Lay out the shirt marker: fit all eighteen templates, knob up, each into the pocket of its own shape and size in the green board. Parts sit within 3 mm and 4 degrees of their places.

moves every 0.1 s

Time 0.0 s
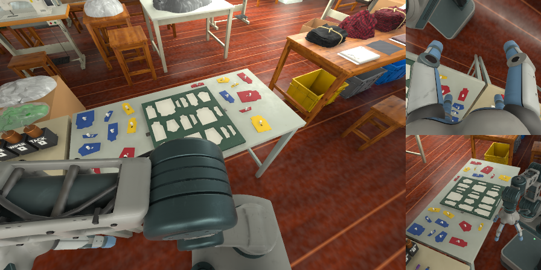C555 R423609250500600500400500494161t500407658i593500658m500593658r407500658e494552262 E496554

hold
R500497500
R500490500e500491500
R500482500e500482500
R501475500e500477500
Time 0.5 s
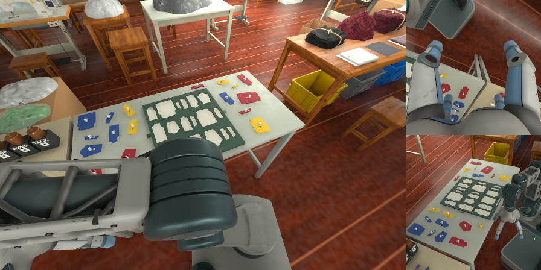C555 R423608251500600500400500494161t500407658i593500658m500593658r407500658e493553262 E496554

R501474500e500478500
R500476500e500478500
R500482500e500478500
R500490500e500484500
hold
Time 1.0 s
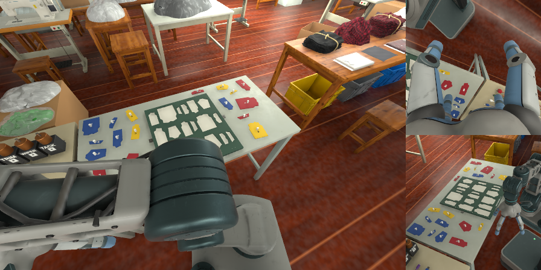C555 R423609250500600500400500494161t500407658i593500658m500593658r407500658e493552262 E496554

hold
hold
hold
R503501506t500503500i497500500m500497500r503500500
R505504514t500512500i488500500m500488500r512500500
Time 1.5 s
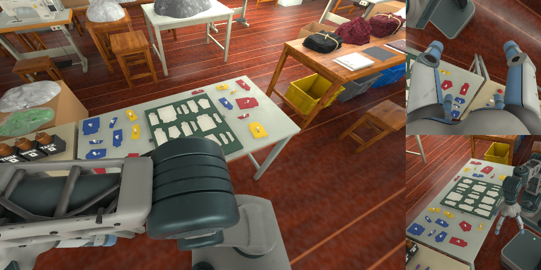C555 R424609252500600500400500494161t500409658i591500658m500591658r409500658e494552263 E496554

R509507525500501501500t500512500
R513510535t500511499i489500499m500489499r511500499
R519513546500501500500t500511499i490500499m500490499r510500499
R523514554t500512500i489500500m500489500r511500500
R526515557500502500500t500513500i488500500m500488500r512500500
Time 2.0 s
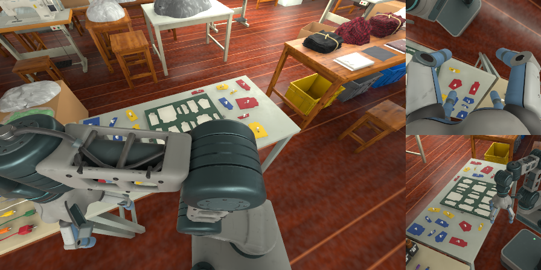C555 R433616274499600499400499496125t500430657i573500657m500573657r427500657e504552270 E496554

R528515556t500513500i488500500m500488500r512500500
R531515554501502499500t500512500i488500500m500488500r512500500
R532515553501502499500t500512500i488500500m500488500r512500500
R534515552t500512500i488500500m500488500r512500500
R537514551501502500500t500512500i488500500m500488500r512500500
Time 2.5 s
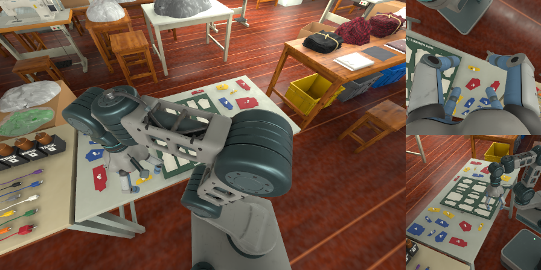C555 R449624302500600499400499498087t500449657i555500658m500555658r445500658e516554276 E496554

R540514549t500512500i488500500m500488500r512500500
R542514546t500512500i488500500m500488500r512500500
R544513543500502499500t500512500i488500500m500488500r512500500
R547513541t500512500i488500500m500488500r512500500
R550512538501502499500t500512500i488500500m500488500r512500500
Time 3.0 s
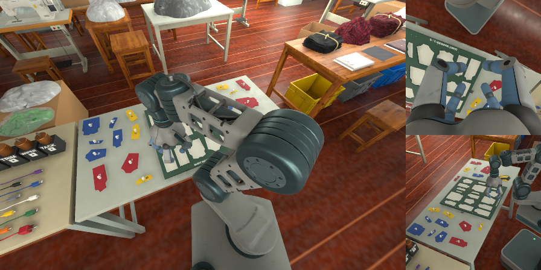C555 R473631325499600499400499501050t500469658i537500658m500537658r463500658e525556278 E496554

R552512535t500505500i488500500m500488500r512500500
R554512531501502500500t500505500i489500500m500489500r511500500
R555511528t500508497i489500496m500489496r511500496
R558511524501502499500t500503500i496500500m500496500r504500500
R559510520t500507497i488500495m500488495r512500495e510502496
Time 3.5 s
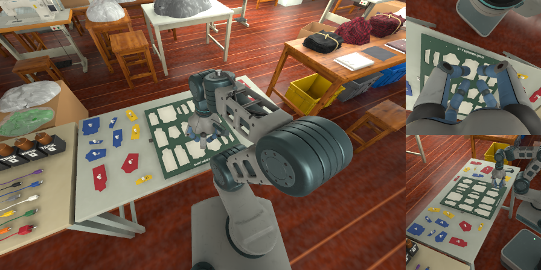C555 R502637340499600500400499504027t500478656i523500656m500524656r476500656e534558277 E496554

R560510516500502499500t500497502i501500502m500501502r499500502e509502495
R561510513t500497501e509502497
R562509509
R562508505501502499500
R562508502i501500500m500501500r499500500
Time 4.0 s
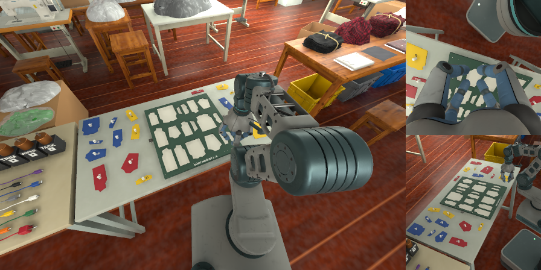C555 R534642345499600500400499507030t500475657i524500658m500524658r476500658e539558275 E496554

R562508500500502499500
R562507497
R562507494500501499500
R562506491500502499500
R562506490
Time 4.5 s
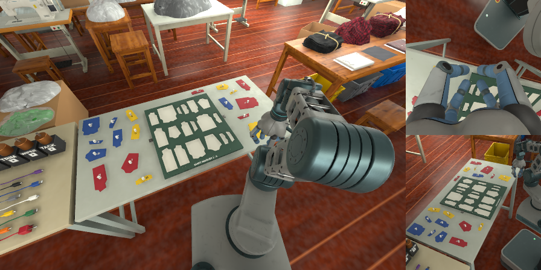C555 R566646341499600499400499509030t500475657i524500657m500524657r476500657e545557277 E496554

R561505488
R560504486500501499500
R553503486501502499500
R545502488
R534501491500501498500
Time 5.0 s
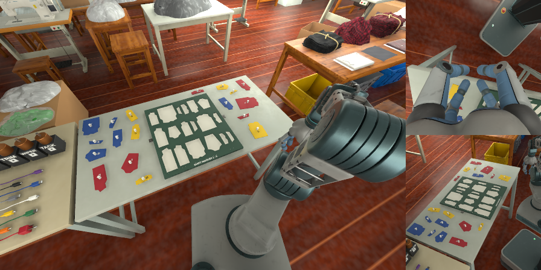C555 R594648335499600500401499511030t500475657i524500657m500524657r476500657e554554281 E496554

R524500493
R514500496
R508500497
R504500499
R501499500500501500500
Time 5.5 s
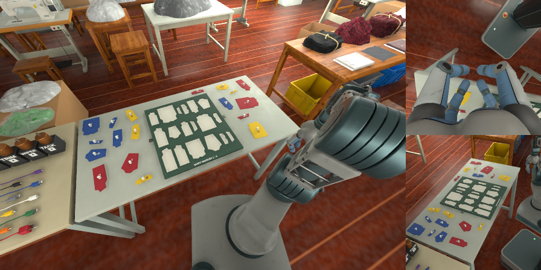C555 R600648333500600500401500511030t500475657i524500657m500524657r476500657e558553282 E496554

hold
R500500500
hold
R499502503
R497504508500499500500
R493508517500498500500
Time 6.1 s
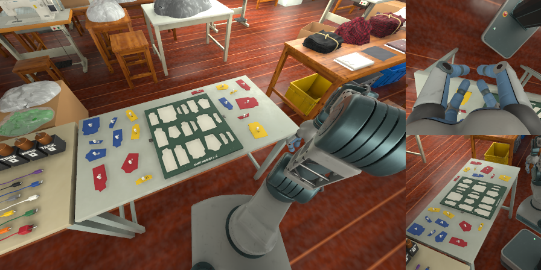C555 R599649334500600500401500512030t500475657i524500657m500524657r476500657e558553283 E496554

R489512526500497500500
R484517536500497500500
R480522545500496500500
R478524550501495499500
R478524552501495499500
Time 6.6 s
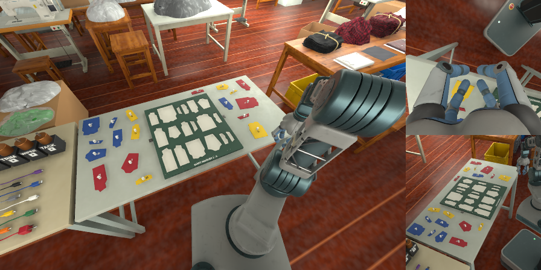C555 R591658353500600499400500505030t500475657i524500657m500524657r476500657e563552301 E496554

R478523553501495500500
R478522553501495500500
R479520549501496500500
R481517543501496500500
R486513534501497500500
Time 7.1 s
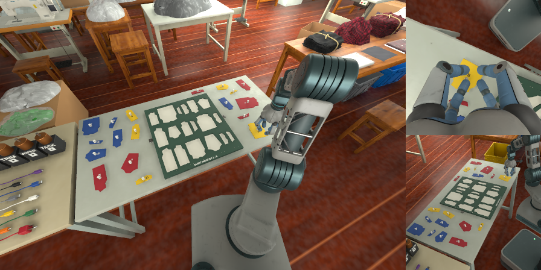C555 R580669379500600499400500497030t500475657i524500657m500524657r476500657e563558326 E496554

R490508525501498500500
R493504517
R496502510501499500500
R498501506
hold
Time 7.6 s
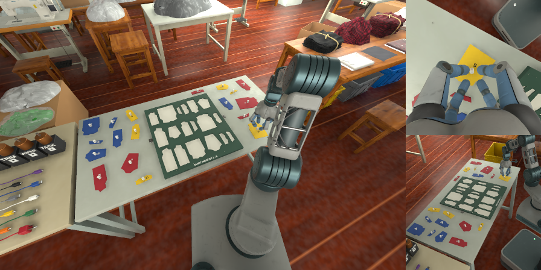C555 R577672388500600500400500495030t500475657i524500657m500524657r476500657e562562333 E496554

hold
hold
hold
R500503500
R500505501
R501506501
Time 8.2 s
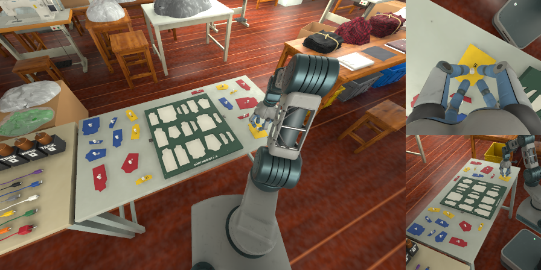C555 R577673388500600500400500495030t500475657i524500657m500524657r476500657e562562334 E496554

R501505502
R501505502
R500506501
R500506500
R500505500
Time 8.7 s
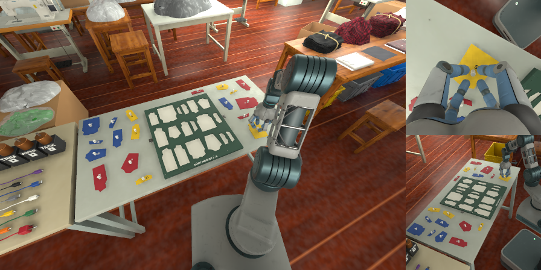C555 R577676389500600500400500495030t500475657i524500657m500524657r476500657e563564336 E496554

R500505501
R500506501
R500506500
R500506500
R500506500
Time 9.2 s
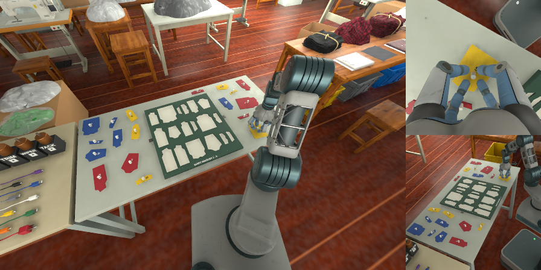C555 R577679389500600500400500495030t500475657i524500657m500524657r476500657e563565338 E496554

R500506500
R500506500
R500506500
R500500500
hold
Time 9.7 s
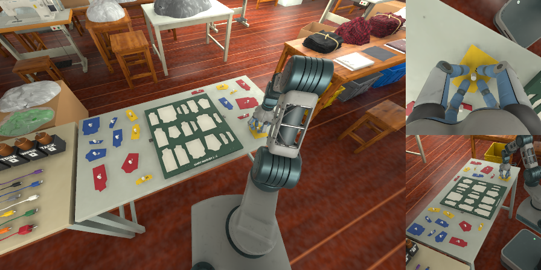C555 R577680389500600500400500495030t500475657i524500657m500524657r476500657e564566338 E496554

hold
hold
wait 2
R500498500t500504500i495500500m500495500r505500500
R500497500501500499500
Rt500504500i495500500m500495500r505500500
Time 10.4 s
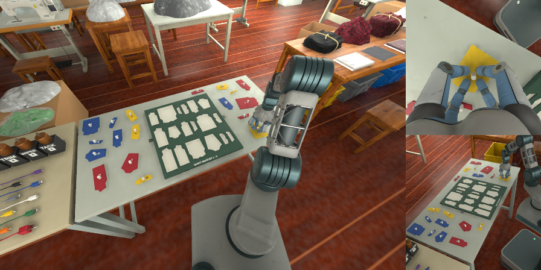C555 R577680389500600500400500495024t500478657i521500657m500521657r479500657e563565338 E496554

Rt500504500i495500500m500495500r505500500
Rt500504500i495500500m500495500r505500500
Rt500504500i495500500m500495500r505500500
Rt500505500i495500500m500495500r505500500
Rt500505500i495500500m500495500r505500500
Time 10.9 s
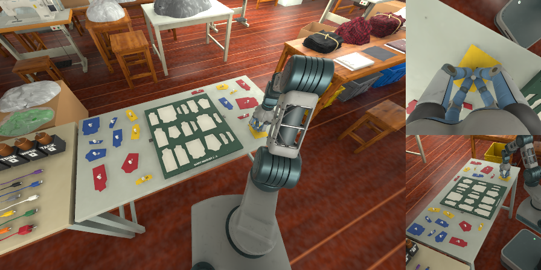C555 R577680389501600501400501495012t500484657i515500658m500515658r485500658e563565338 E496554

Rt500505500i499500500m500499500r501500500
Rt500503498i494500497m500494497r506500497
Rt500510493i481500489m500481489r518500489
Rt500517488i471500480m500471480r529500480
Rt500520488i468500478m500468478r531500478
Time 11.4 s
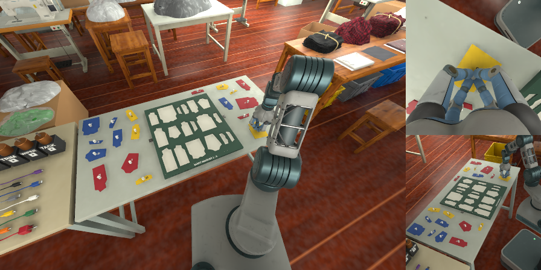C555 R577680389501600501400501495006t500488656i513500657m500512657r488500657e563565338 E496554

R500497500i469500478m500469478
R500491500t500518489
R498484498500502500500
R493480497500507500500
R485481494500514500500
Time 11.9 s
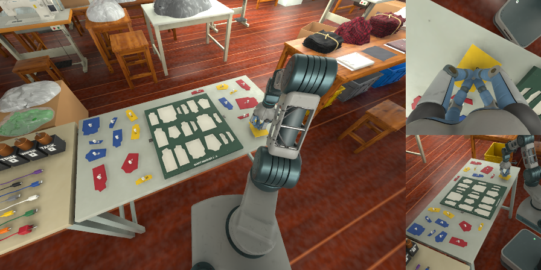C555 R576674388501600501400501499006t500488656i512500657m500512657r488500657e562562334 E496554

R477484492500522500500
R468488488499531500500
R460492485499539501500
R455496483500544501500
R454498482500546500500
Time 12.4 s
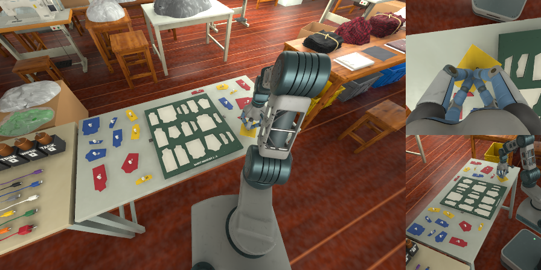C555 R558669382500600501416500555005t500488656i512500657m500512657r488500657e550557327 E496554

R453499482499546500500
R453500483499546501500
R453500483500546501500
R454500483500546500500
R454500483500546500500
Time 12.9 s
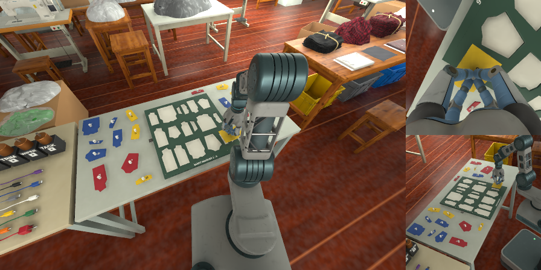C555 R534668373501600500484500599005t500488656i512500657m500512657r488500657e533554320 E496554

R454500483500546501500
R453500482499546501500
R453500482499546501500
R454500482500546500500
R454499482500546500500
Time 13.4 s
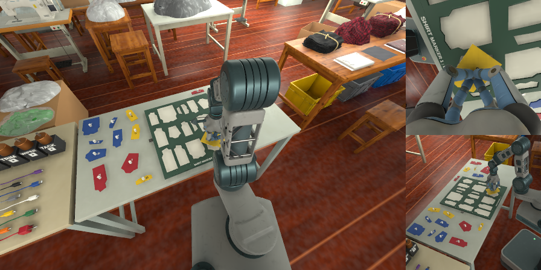C555 R510669364500600499562500578005t500488656i512500657m500512657r488500657e518553313 E496554

R457500483500542500500
R462501486500537501500
R470503489500530501500
R478504492500523500500
R485505494500515500500
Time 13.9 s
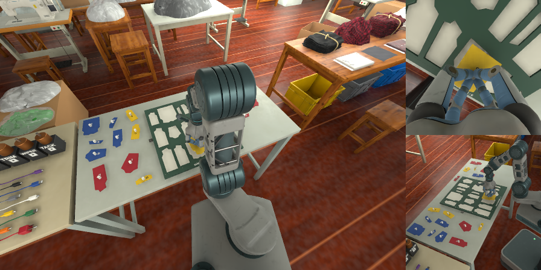C555 R491670357500600499596500528005t500488656i512500657m500512657r488500657e507554308 E496554

R491504497500509500500
R496503498500505501500
hold
R500500500500500500500
hold
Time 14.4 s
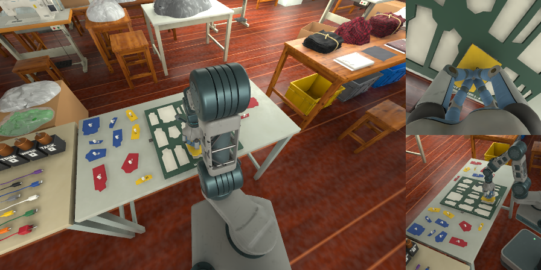C555 R489671356499600499598501519005t500488656i512500657m500512657r488500657e505554309 E496554

hold
R501505499500498500500
R501511499500497500500
R501512500
R500510500
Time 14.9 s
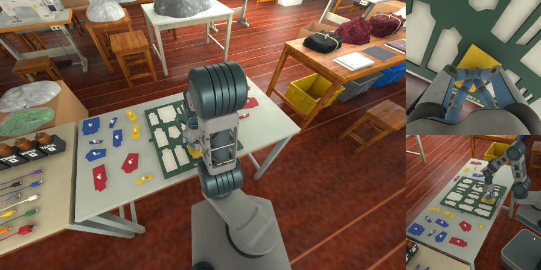C555 R489674356500600499598500521005t500488656i512500657m500512657r488500657e504555311 E496554

R500508500
R500507500
R500506500t500517490i469501478r530501479
R500504500
R500502500
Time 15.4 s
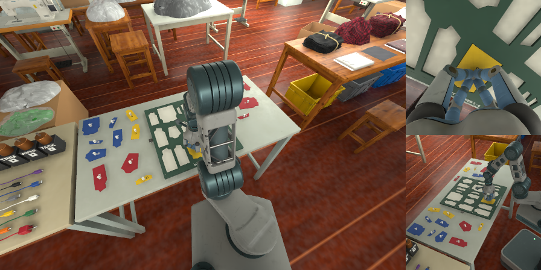C555 R489678356500600499598500521006t500488656i512500657m500512657r488500657e503556314 E496554

R500501500
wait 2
Rt500509495i483500490m500483490r516500490
R500500500t500499500i501500500m500499500r501500500
R500499500t500498500i502500500m500502500r498500500
R500498500t500496500i504500500m500504500r496500500
R500493500t500491500i510500499m500510499r490500499
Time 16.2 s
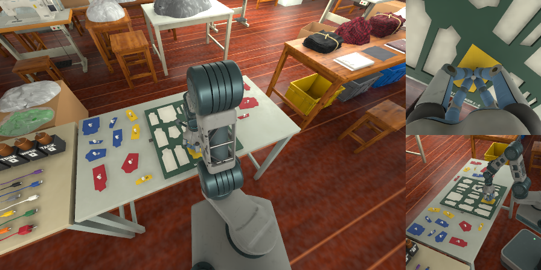C555 R489677356500600499598500521013t500484656i516500657m500516657r484500657e503555314 E496554

R499487500t500490501i510500500m500511500r489500500
R494484498t500494501i507500500m500508500r492500500
R487485496r497500501
R476487492
R465490487
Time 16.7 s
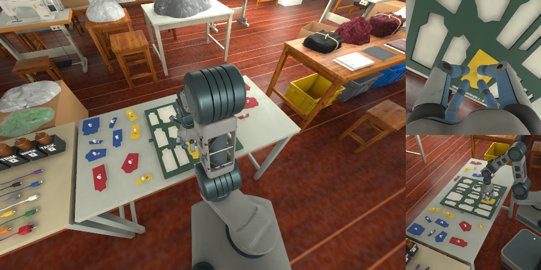C555 R482670353500600500598501521030t500476657i524500657m500525657r475500658e502554307 E496554

R454493483t500499500
R445496481m500499500
R441498479
R440500479500501500500
R441500479
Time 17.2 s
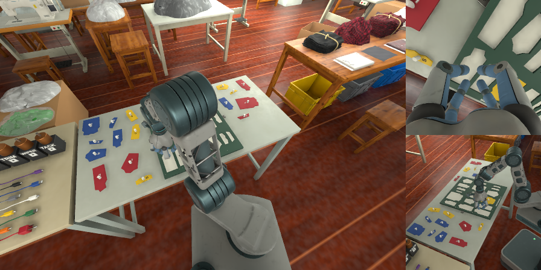C555 R453668343500600499598500520030t500475657i524500657m500524657r476500658e489555302 E496554

R441500480
R441500479
R441500479
R441500479
R441500480
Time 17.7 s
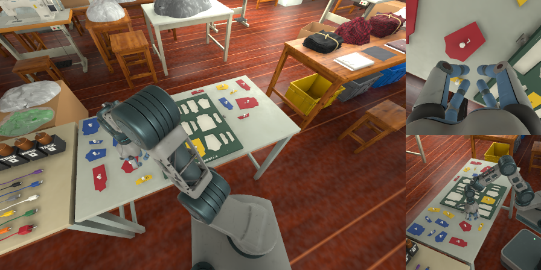C555 R421668333501600499598499520030t500475657i524500657m500524657r476500658e472561299 E496554

R441500479
R440500479
R441500479
R442500480500501501500
R448501482
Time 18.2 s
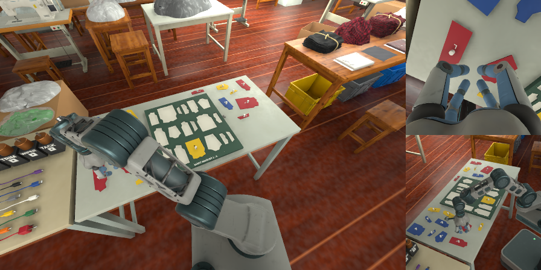C555 R391669322501600499598499519030t500475657i524500657m500524657r476500658e453573296 E496554

R456502485
R467503488
R476504492
R485504496
R491504498
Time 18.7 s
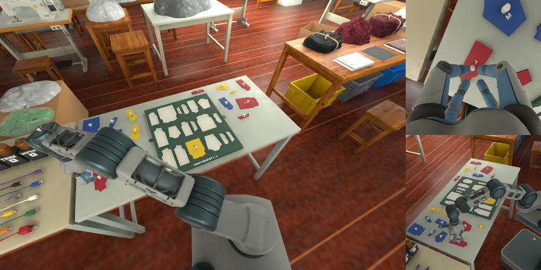C555 R377670317500600499598500519030t500475657i524500657m500524657r476500658e443586294 E496554

R496502499
hold
hold
hold
R501508500
R502515500501500500500t500504500i496500500m500496500r506500499
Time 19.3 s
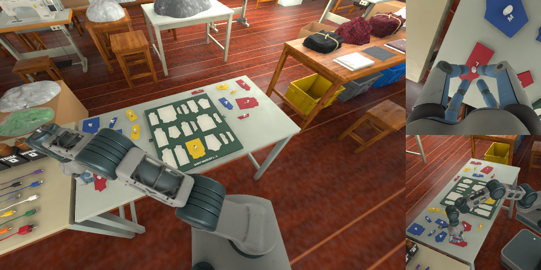C555 R376672317500600499598500519030t500475657i524500657m500524657r476500658e442587294 E496554

R501518500
R501516500t500504500i496500500m500496500r505500500
R501512500t500505500i496500500m500496500r504500500
R500508501i496500500m500496500r504500500
R500504500t500505500i496500500m500496500r505500500
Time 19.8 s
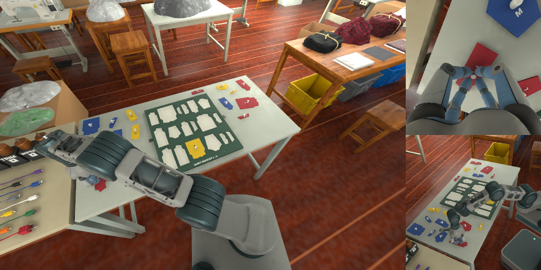C555 R377679317500600500598500520017t500482657i519500657m500518657r483500657e441589294 E496554

Rt500505500i496500500m500495500r505500500
R500500500t500505500i496500500m500495500r505500500
Rt500505500i496500500m500495500r505500500
Rt500501499i499500499m500499499r502500499
Rt500508495i487500493m500487492r513500492
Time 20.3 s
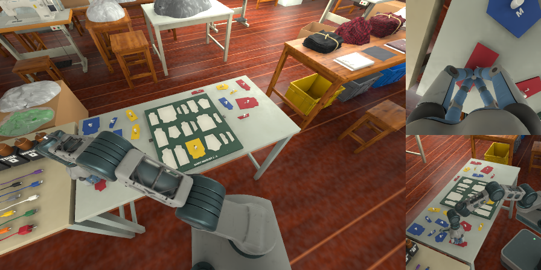C555 R377680317500600500598500519009t500487658i515500658m500515658r487500658e440590294 E496554

Rt500516490i476500485m500476484r524500484
Rt500520487i469500479m500469479r530500478
hold
R500496500
R500490500r528500480
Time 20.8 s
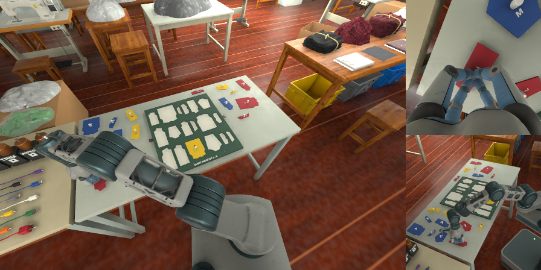C555 R377679317500600500598500519005t500489656i514500657m500513656r489500656e441589294 E496554

R503484501500497500500t500518489
R507481502500493500500
R513480504500486500500
R521483506500477500500
R529488509500468500500
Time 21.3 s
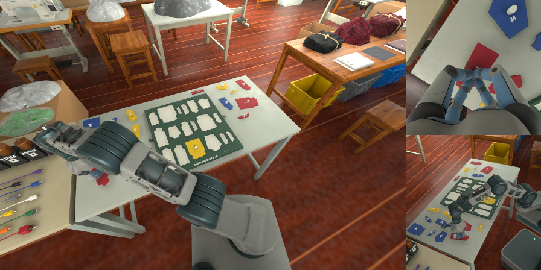C555 R383670319499600501590500544005t500489656i514500657m500513656r489500656e446581295 E496554

R536492511499460500500
R540495513499456499500
R541497513500454499500
R541499513500453499500
R541500513500453499500
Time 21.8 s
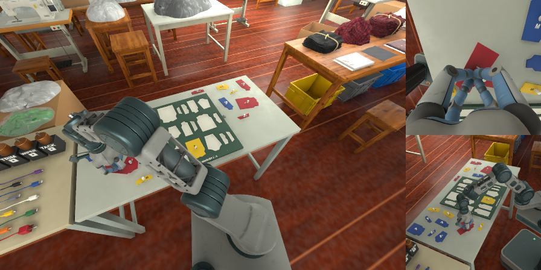C555 R404668326500600500530500595005t500489656i514500657m500513656r489500656e460568299 E496554

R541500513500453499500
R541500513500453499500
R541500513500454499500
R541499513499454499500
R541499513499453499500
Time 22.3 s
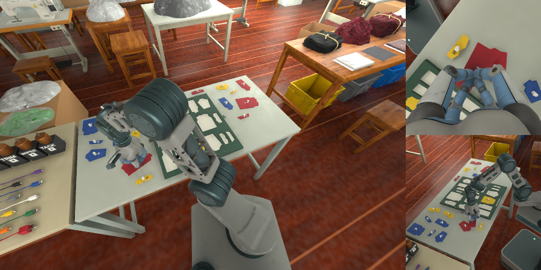C555 R425668332500600500448500586005t500489656i514500657m500513656r489500656e475561304 E496554

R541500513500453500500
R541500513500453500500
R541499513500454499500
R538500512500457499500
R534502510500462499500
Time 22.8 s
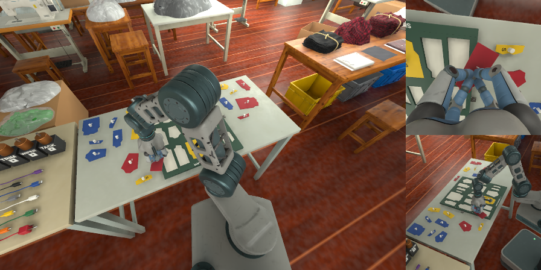C555 R446669338500600500402500521005t500489656i514500657m500513656r489500656e492557309 E496554

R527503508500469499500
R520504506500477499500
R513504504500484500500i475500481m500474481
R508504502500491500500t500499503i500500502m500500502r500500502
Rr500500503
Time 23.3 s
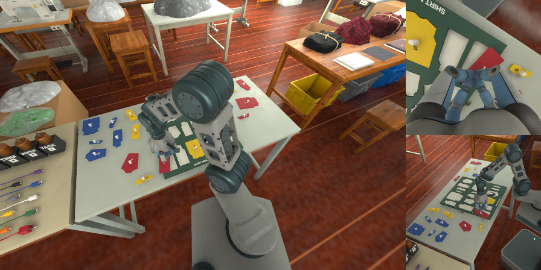C555 R454671341500600500401500489003t500489657i512500657m500512657r490500657e498556311 E496554

R501501501t500501502i499500502m500498502r502500502
Rt500505500i495500500m500495500r505500500
R500500500500500500500t500502499i498500499m500498499r501500499
R498497499500502500500t500486499i512500498m500512498r487500498
R496494497500504500500t500485499i512500498m500513498r487500498
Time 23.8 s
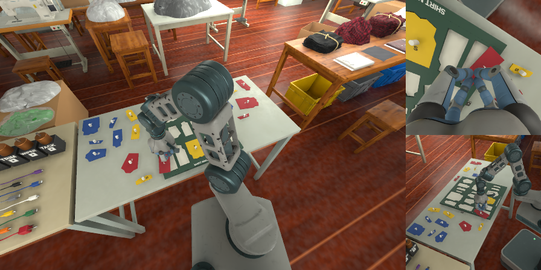C555 R454670341500600500400500491015t500482658i517500658m500517658r484500658e498556311 E496554

R493493496500508500500t500489499i510500499r489500499
R491494495500511500500m500505500
R491496495499510500500
R494498497500507500500
R497499498500504500500
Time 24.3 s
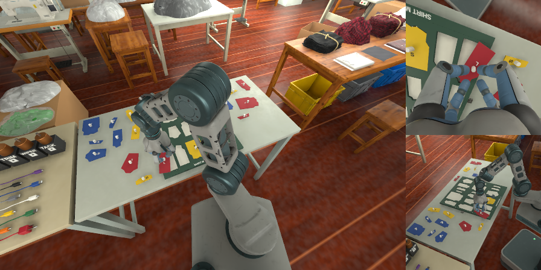C555 R450668339500600500400500506030t500475657i524500657m500524657r476500658e497556309 E496554

hold
hold
hold
R500502500
R500504500
R501506500
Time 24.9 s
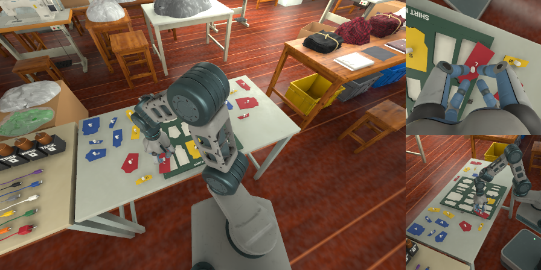C555 R450669338500600500400500507030t500475657i524500657m500524657r476500658e496556309 E496554

R501506501
R501505501
R500505500
R500506500
R500506500
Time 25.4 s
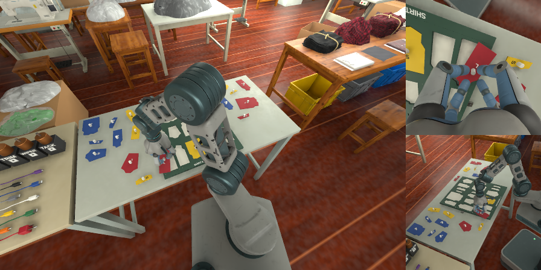C555 R450672339500600500400500506030t500475657i524500657m500524657r476500658e494557311 E496554

R500506500
R500506500
R500506500
R500506500
R500505500
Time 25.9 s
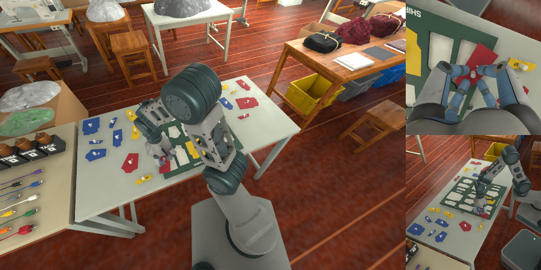C555 R450675339500600500400500506030t500475657i524500657m500524657r476500658e492558312 E496554

R500505500
R500506500
R501506500
R501506500
R500500500
